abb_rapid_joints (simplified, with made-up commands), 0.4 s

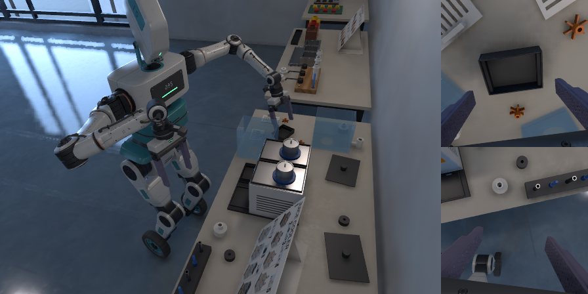R joints 103 64 -80 114 97 -103 56, 424 -300 1036, 15 -2 -99, -10 -100 0, 100. L joints 96 77 -118 92 89 -49 6, 491 476 800, 31 -5 -95, 17 99 0, 128. Torso joints 337. Base. Camera 1040 -854 1809, -46 62 -63, 83 56 -6
T_ROB_R: MoveAbsJ [102.8,64.2,-79.8,114.4,97.0,-102.8,56.5], v10, fine, tool0;
T_ROB_R: g_MoveTo 99.6;
T_ROB_L: MoveAbsJ [95.7,77.1,-118.0,92.0,88.6,-49.1,5.9], v10, fine, tool0;
T_ROB_L: g_MoveTo 128.0;
Set_torso [336.8];
Set_base [0.0,0.0,0.0];

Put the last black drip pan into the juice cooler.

T_ROB_R: MoveAbsJ [102.9,64.1,-79.8,114.3,97.1,-102.9,56.5], v10, fine, tool0;
T_ROB_L: MoveAbsJ [94.9,76.1,-119.6,91.1,88.6,-47.1,6.2], v40, fine, tool0;
